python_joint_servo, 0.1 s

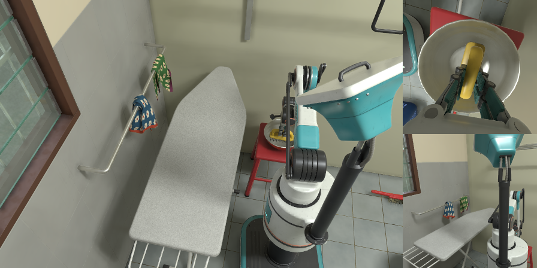R joints 92 77 163 0 90 -85, 3 -621 549, 0 0 -100, -13 -99 0, 24. Torso joints 69. Camera 346 804 2213, 7 -64 -77, -100 -8 -3
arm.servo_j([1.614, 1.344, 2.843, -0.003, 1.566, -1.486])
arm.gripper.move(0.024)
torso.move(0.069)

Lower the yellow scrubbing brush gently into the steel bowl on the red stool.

arm.servo_j([1.615, 1.345, 2.843, -0.003, 1.567, -1.487])
arm.gripper.move(0.065)
